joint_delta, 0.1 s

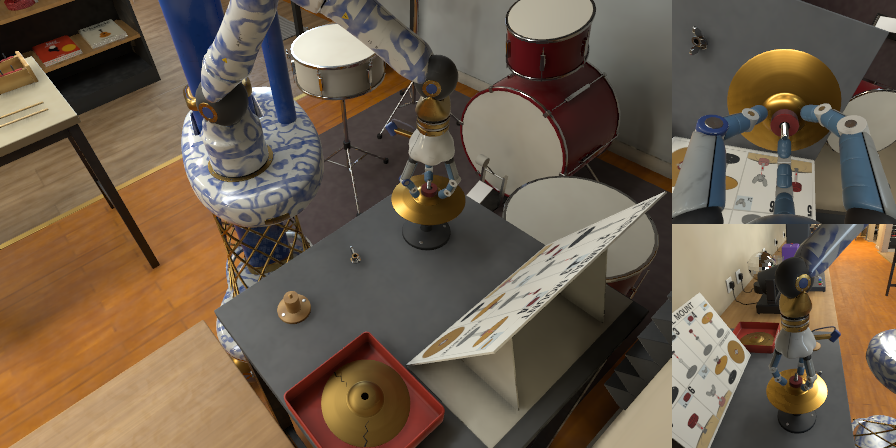R joints -45 27 6 101 -3 52 -42, 363 350 143, 0 0 -100, -6 100 0, 45, tips 0 -30 147, 26 15 147, -26 16 147. Torso joints 504. Base. Camera 1015 -16 824, -67 16 -72, 33 94 -9

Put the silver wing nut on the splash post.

R500499500499500503500501t500501500i500500500m500500500
